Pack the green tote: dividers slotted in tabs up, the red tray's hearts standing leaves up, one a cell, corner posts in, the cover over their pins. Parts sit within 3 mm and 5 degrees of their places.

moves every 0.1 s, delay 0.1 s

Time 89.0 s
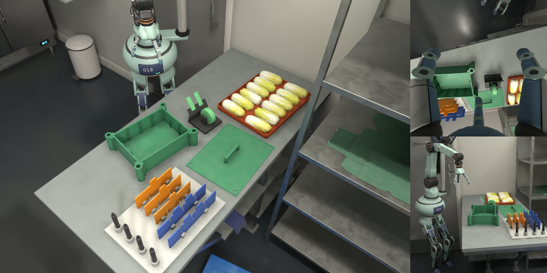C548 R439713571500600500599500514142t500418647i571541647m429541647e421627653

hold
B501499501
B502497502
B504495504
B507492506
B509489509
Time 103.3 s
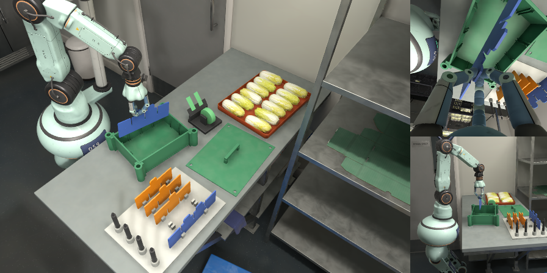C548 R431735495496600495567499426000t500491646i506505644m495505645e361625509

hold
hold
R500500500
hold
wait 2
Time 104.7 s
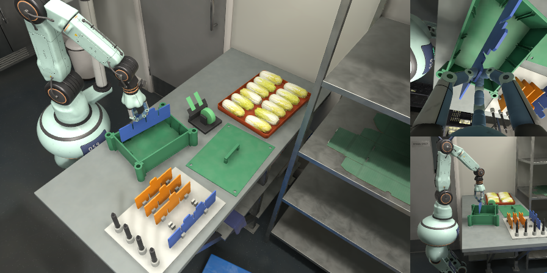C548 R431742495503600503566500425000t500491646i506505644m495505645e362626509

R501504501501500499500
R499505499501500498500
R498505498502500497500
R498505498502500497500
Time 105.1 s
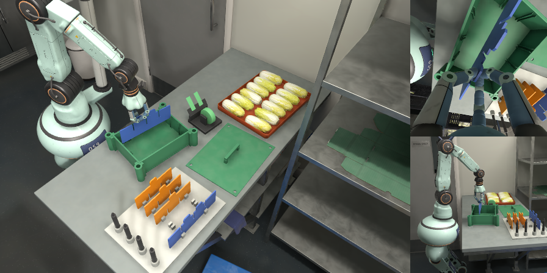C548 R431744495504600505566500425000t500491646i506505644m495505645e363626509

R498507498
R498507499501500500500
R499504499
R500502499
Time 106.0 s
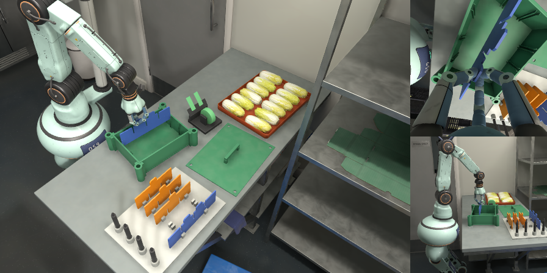C548 R430747494506600507566501425000t500491646i506505644m495505645e365626508

R499509500
R500515501t500529479m526478473
R500519500
R500520500
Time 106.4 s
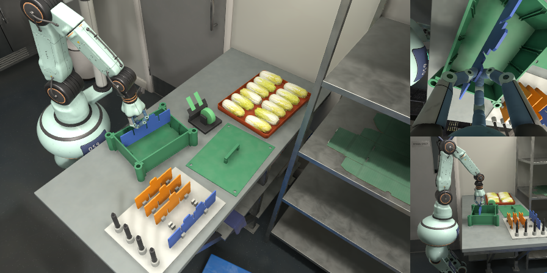C548 R430752494507600507566500425000t500491646i506505644m495505645e367626508

R500520500
R500519500
R500516500
R500512500
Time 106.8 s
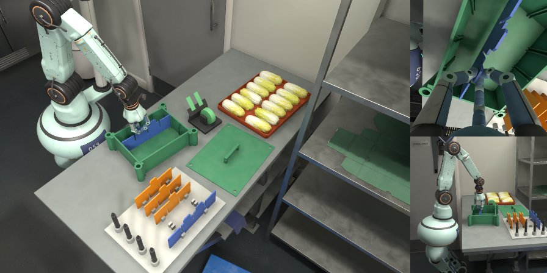C548 R430761494507600507566501425000t500491646i505505644m495505645e375628505

R499508500
R499504500
hold
hold
hold
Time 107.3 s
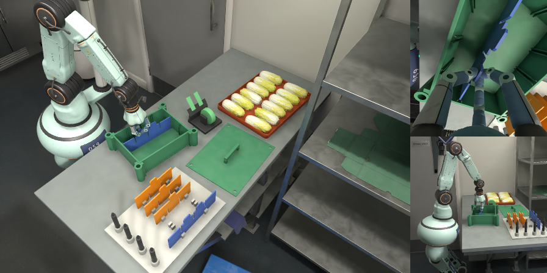C548 R430763494507600507566500425000t500490646i506505644m495505646e378629504

R500502500t500516491i484490489m515488489
Rt500501500i499500500m501500500
Rt500498500i502501500m498501500
Rt500496500i503502500m497502500
Rt500494500i504501500m493503500
Rt500494500i505502501m493502500
Rt500496500i505501501
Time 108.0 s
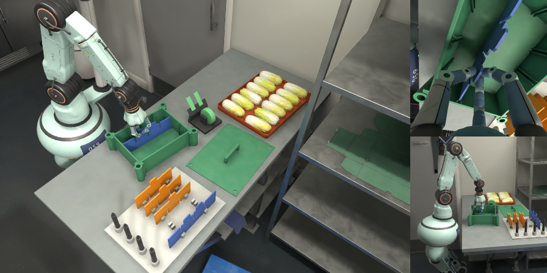C548 R430764494507600507566500425010t500485646i509507645m490508646e379629504

Rt500499500i504501501
R500497500i503501501m498500501
R500491500
R502484497500499500500
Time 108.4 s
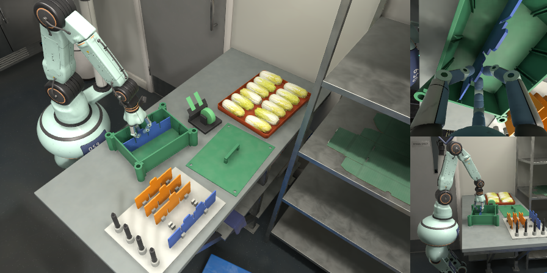C548 R430763494507600507566500425017t500483646i514508646m486508646e378629504

R505476491
R510475481499499500500t500496500i504502500m496502500
R516478469
R521485461498499500500m497502500
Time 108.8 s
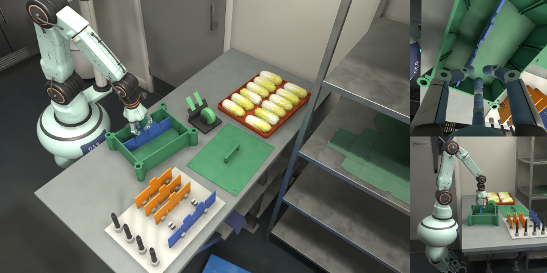C548 R433753488507600506567500426021t500481646i516509646m484509647e372627505

R524490456498498500500
R524492455498498500500
R524494455497498500500
R524495455497498499500
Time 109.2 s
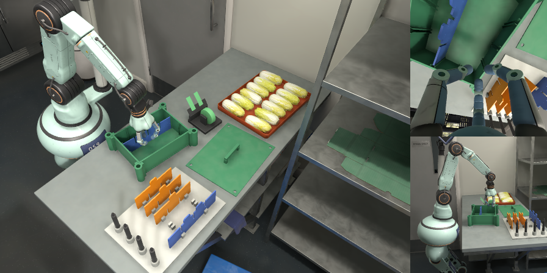C548 R443749470507600504569498427026t500479646i518511646m482510647e379630500

R524496455497498499500
R524497455
R525497454497498500500
R525498454497498500500
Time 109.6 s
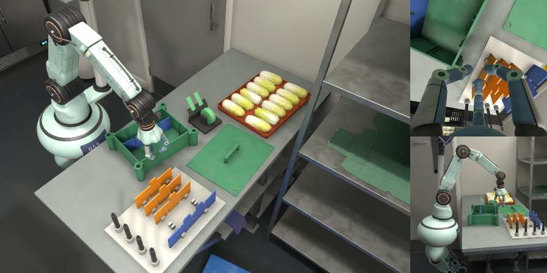C548 R453747450507600502570496429026t500479646i518511646m482511647e388635492

R524498455497498499500
R524499453
R524499454497499499500
R525500454497498500500
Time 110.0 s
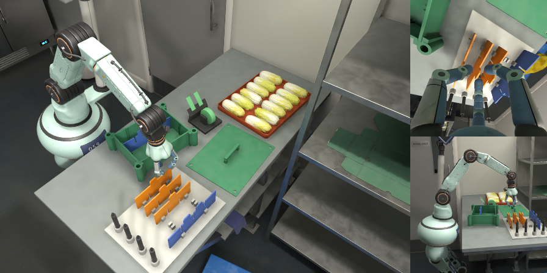C548 R464746430508600499572494431026t500479646i518511646m482511647e398644481

R525500454497498500500
R524502455498498499500
R524502456498498499500
R524503456497499499500
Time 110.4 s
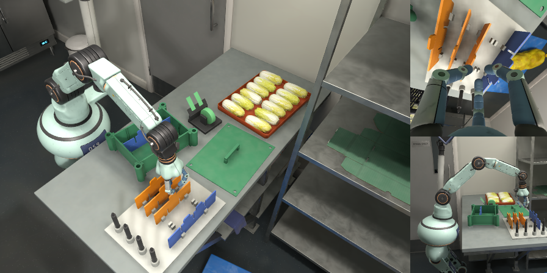C548 R474747410508600497575492434026t500479646i518511646m482511647e407657470

R525505455497498499500
R522508461497498499500
R516512470
R510512481
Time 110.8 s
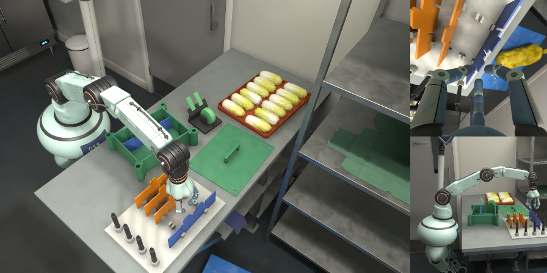C548 R484750393508599494576490436026t500479646i518511646m482511647e415679458

R505509491
R502504497
R501502499499500500500
hold
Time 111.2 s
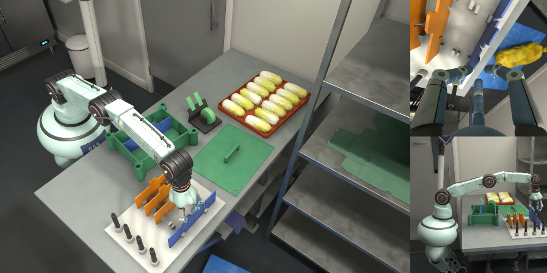C548 R486753389509599493576489436026t500479646i518511646m482511647e418691454

hold
hold
hold
R500503500
R501507500
